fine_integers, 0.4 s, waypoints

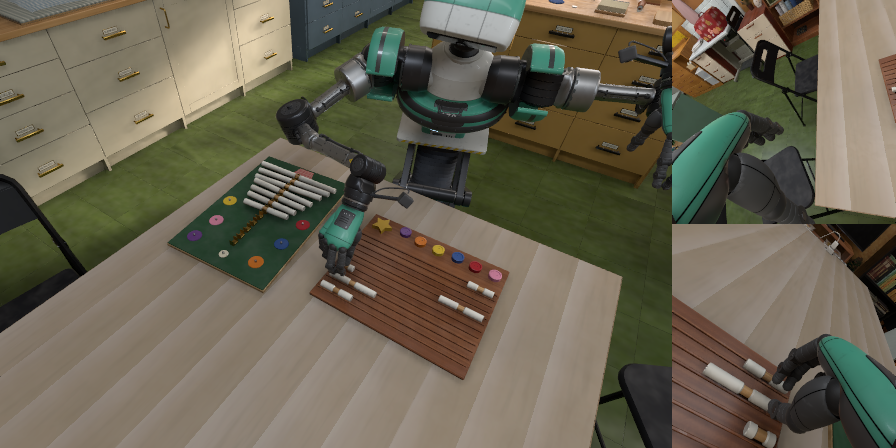R 651 -175 63, 8 -1 -100, 95 -30 8, 17, tips 15 31 125, 24 63 126, 6 63 126, -10 40 66, -22 39 59. L 454 366 318, 0 0 -100, -98 -18 0, 96, tips 15 12 123, 21 -106 124, 4 -106 125, -13 -107 122, -28 -104 102. Base. Camera 1214 -52 760, -69 -17 -70, -26 97 2
65135,-17481,6335,24807,18286,912,1688,1520,3087,12480,2366,6252,12554,590,6297,12577,-963,4005,6562,-2166,3927,5904,45409,36641,31805,24174,-20057,42,9600,1510,1201,12308,2106,-10567,12423,400,-10621,12530,-1251,-10690,12154,-2811,-10442,10219,0,0,0

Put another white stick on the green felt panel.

65142,-17535,5386,24802,18258,986,1896,1520,2886,12480,2366,6452,12554,590,6397,12577,-964,4008,6576,-2151,3926,5907,45397,36645,31783,24171,-20053,40,9600,1511,1201,12308,2106,-10567,12423,400,-10621,12530,-1251,-10690,12154,-2811,-10442,10219,-3,-2,1
